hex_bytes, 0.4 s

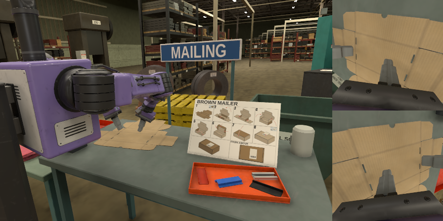R -163 408 1111, -39 91 13, -87 -41 28, 0. L -287 409 1150, 39 91 -13, -87 41 28, 0. Base. Camera 476, -1 27 96, 100 4 0

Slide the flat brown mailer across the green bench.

8107489BC81481A7EEFFF8238CC9A8800800800FEA800800800
